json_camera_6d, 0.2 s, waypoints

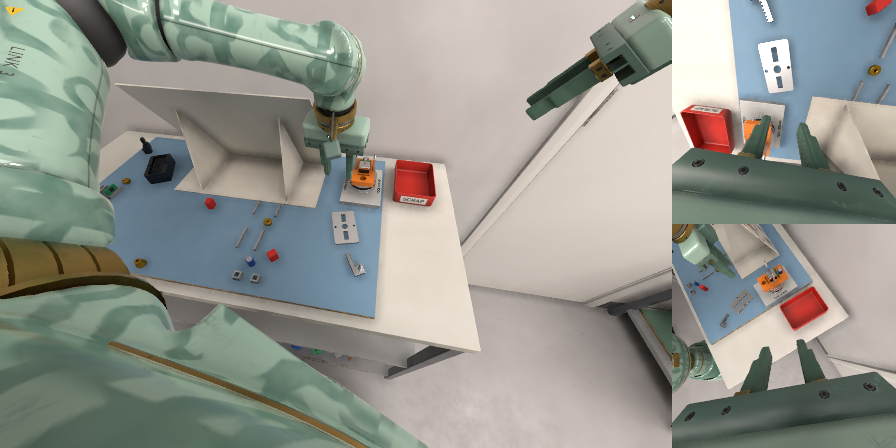R 321 -190 355, -44 34 83, 49 -68 54, 36. L 5 -116 485, 5 49 87, -96 -22 18, 38. Base. Head 30 52. Camera 465, 0 -62 -79
{"right": {"position": [0.321, -0.190, 0.355], "rotation": [-0.752, -0.646, -0.129, 0.493, -0.683, 0.539], "gripper": 0.036}, "left": {"position": [0.005, -0.116, 0.485], "rotation": [-0.278, 0.844, -0.459, -0.959, -0.219, 0.177], "gripper": 0.038}, "base": [0.000, 0.000, 0.000], "head": [0.526, 0.907]}

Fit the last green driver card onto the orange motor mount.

{"right": {"position": [0.320, -0.191, 0.355], "rotation": [-0.756, -0.643, -0.125, 0.493, -0.684, 0.538], "gripper": 0.036}, "left": {"position": [-0.025, -0.086, 0.475], "rotation": [-0.330, 0.797, -0.506, -0.943, -0.263, 0.203], "gripper": 0.038}, "base": [0.000, 0.000, -0.001], "head": [0.526, 0.907]}
